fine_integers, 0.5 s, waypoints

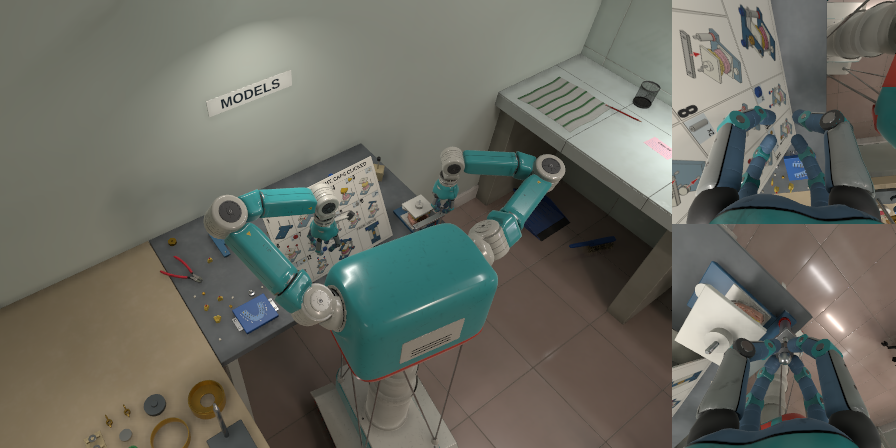R 321 -317 108, 0 -1 -100, -99 -12 0, 15, tips 0 -14 123, 14 0 123, 0 14 123, -14 0 123. L 301 130 150, 0 0 -100, -71 -71 0, 30, tips 0 22 123, 21 0 123, 0 -21 123, -21 0 123. Base. Camera -634 542 1474, 58 -28 -77, -42 -91 2
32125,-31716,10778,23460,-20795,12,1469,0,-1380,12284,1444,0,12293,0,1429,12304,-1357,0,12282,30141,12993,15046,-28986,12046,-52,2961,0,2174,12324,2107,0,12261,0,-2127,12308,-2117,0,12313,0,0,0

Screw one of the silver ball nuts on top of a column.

32082,-31908,8792,23463,-20792,16,0,0,-637,11926,269,0,11712,0,243,11729,-253,0,11710,30150,12989,15040,-28987,12045,-48,2964,0,2183,12323,2119,0,12257,0,-2163,12274,-2151,0,12278,4,-1,6
